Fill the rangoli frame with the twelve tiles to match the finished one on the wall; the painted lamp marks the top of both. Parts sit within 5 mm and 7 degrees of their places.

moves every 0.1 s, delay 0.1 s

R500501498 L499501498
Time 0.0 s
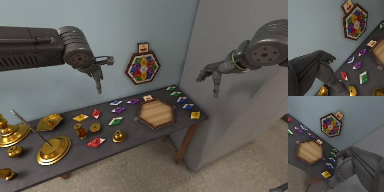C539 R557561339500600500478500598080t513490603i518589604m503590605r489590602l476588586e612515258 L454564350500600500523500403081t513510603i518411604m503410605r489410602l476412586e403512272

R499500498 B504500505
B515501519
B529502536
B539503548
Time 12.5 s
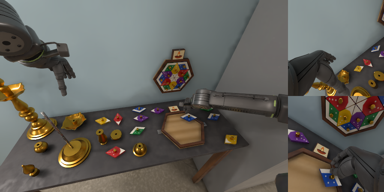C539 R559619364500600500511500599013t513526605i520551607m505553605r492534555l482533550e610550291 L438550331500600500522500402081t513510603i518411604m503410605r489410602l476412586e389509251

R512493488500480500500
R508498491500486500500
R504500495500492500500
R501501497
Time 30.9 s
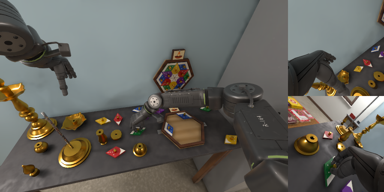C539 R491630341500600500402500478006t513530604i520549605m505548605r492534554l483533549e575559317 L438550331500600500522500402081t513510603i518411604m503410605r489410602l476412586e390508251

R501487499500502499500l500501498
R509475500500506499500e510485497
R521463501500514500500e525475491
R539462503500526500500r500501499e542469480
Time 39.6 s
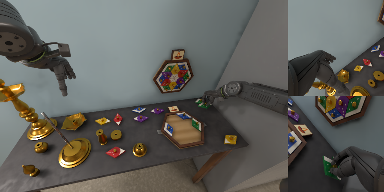C539 R591619378500600501460499591006t513530604i520547605m505549605r492534552l482534547e613553286 L438550331500600499523499403081t513510603i518411604m503410605r489410602l476412586e389508251

R413497469499472500500
R411499468499472500500
R415501469499473500500
R422504472500475501500
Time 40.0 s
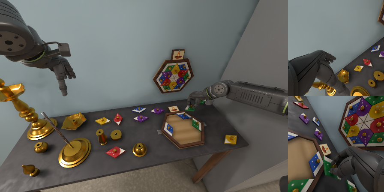C539 R565617369501600500435500576006t513530604i520547605m505549605r492534552l482534547e612551288 L438550331500600499523499403081t513510603i518411604m503410605r489410602l476412586e389508251

R436509476500480501500e480499525
R453516482500485501500
R471519488
R485519493499495500500
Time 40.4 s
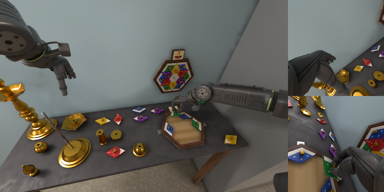C539 R543619362500600501419500559006t513530604i520547605m505549605r492534552l482534547e607550295 L438550331500600499523499403081t513510603i518411604m503410605r489410602l476412586e390508251

R494514496
R497507497500499500500
hold
R499500498
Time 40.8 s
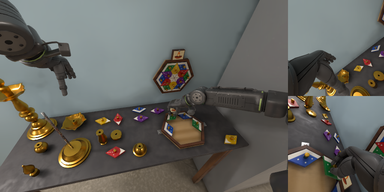C539 R539624361500600500416500555006t513530604i520547605m505549605r492534552l482534547e605551297 L438550331500600499523499403081t513510603i518411604m503410605r489410602l476412586e390508251

hold
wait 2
R499500498
R499502498
R499504498500501500500
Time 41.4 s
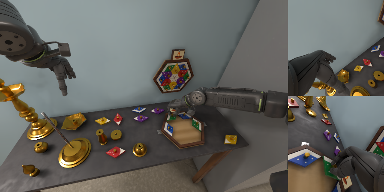C539 R539624361500600500417500555006t513530604i520547605m505549605r492534552l482534547e605551297 L438550331500600499523499403081t513510603i518411604m503410605r489410602l476412586e390508251

R498506499
R498506499
R497507500
R497507500i499499500l500500499
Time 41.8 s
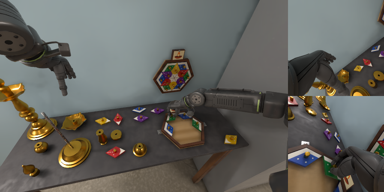C539 R539626361500600500417500556006t513530604i520547605m505549605r492534552l482534547e604552298 L438550331500600499523499403081t513510603i518411604m503410605r489410602l476412586e390508251

Rt500502500m500499500l500500499
R498503498t500499500i500500499m500501500l500500501
Rt500499500i500501500l500500501
Rt500498500i501502500m500502500
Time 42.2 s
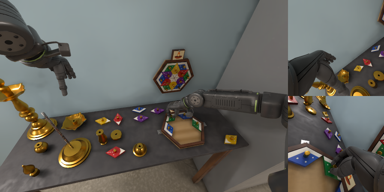C539 R539628362500600500417500556007t513528605i520548605m505549605r492534551l482534547e604553299 L438550331500600499523499403081t513510603i518411604m503410605r489410602l476412586e390508251

Rt500498500i500503500m500503500
Rt500496500i500505500m500505500
Rt500495500i500507500m500505500r500500502l500500501
Rm500504500l500499502
hold
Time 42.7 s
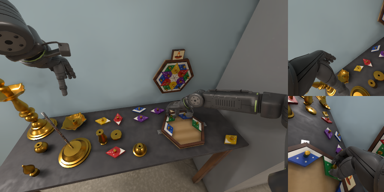C539 R539628361500600500417500556016t512524605i520553605m505554605r492534552l482534547e604553299 L438550331500600499523499403081t513510603i518411604m503410605r489410602l476412586e390508251

Rr500500502l500500501
Rl500500501
hold
Rr500500501
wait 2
R498492499 L499500499501500500500
R495483500500501500500
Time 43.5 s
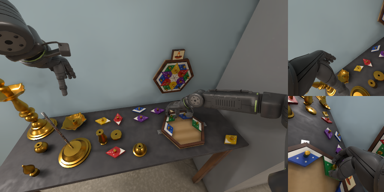C539 R539628361500600500417500556021t512522605i521556605m505556605r492534555l482533550e604553299 L438550331500600499523499403081t513510603i518411604m503410605r489410602l476412586e390508251

R486471503500503500500
R474464507500506500500 L499501498501501499500
R457468514500510500500e472483525
R442479520500514500500e456483536
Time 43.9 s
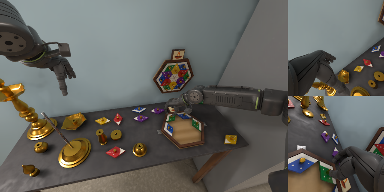C539 R535621363500600500419500558021t512522605i521556605m505556605r492534555l482533550e603550299 L438550331500600500522500403081t513510603i518411604m503410605r489410602l476412586e389508251

R429490524500517500500 L499500499
R423496526500519500500
R422499526501519500500
R426502524501518501500
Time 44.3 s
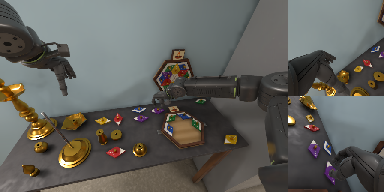C539 R516616370500600499429501571021t512522605i521556605m505556605r492534555l482533550e588545311 L438550331501600500522500402081t513510603i518411604m503410605r489410602l476412586e389508251

R439506519501515501500e436507524
R454509514501512501500i499500500
R472509508
R485508503501504500500
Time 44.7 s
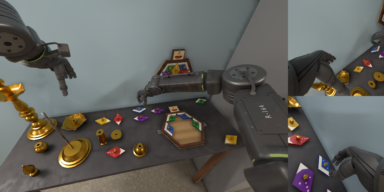C539 R495617378500600499443501582021t512522605i520556605m505556605r492534555l482533550e568545320 L438550331501600500522500402081t513510603i518411604m503410605r489410602l476412586e390508251

hold
hold
hold
hold
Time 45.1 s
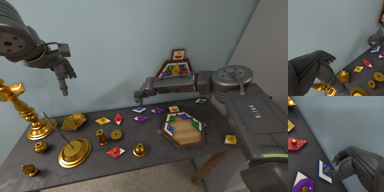C539 R492619379500600500446500584021t512522605i520556605m505556605r492534555l482533550e563547321 L438550331501600500522500402081t513510603i518411604m503410605r489410602l476412586e390508251

hold
hold
R501500499
hold
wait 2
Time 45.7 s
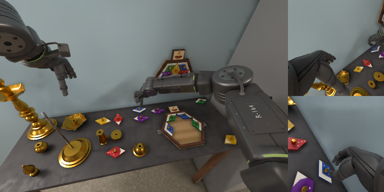C539 R492619380500600500446500584021t512522605i520556605m505556605r492534555l482533550e563547321 L438550331501600500522500402081t513510603i518411604m503410605r489410602l476412586e389508251

hold
R500507497t500502500i500498500m500498500
R500514497t501506499r500500499
R500522496501500499500t500503500r500499500
R500526497t500503500
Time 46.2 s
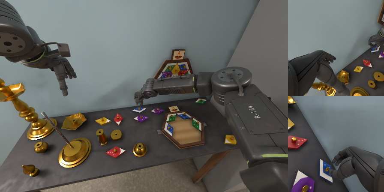C539 R492622380500600500446500584017t513525604i520555605m505555605r492534555l482533550e563548321 L438550331501600500522500402081t513510603i518411604m503410605r489410602l476412586e389508251

R499524497t500504499i500498499m500498499r500500499l501500499
R499520497500500500500t500504500i500496500m500495500r500500501l501500500
R499512498t500504500r500500501
R500506498i500497501m500496501r500500501l500500501
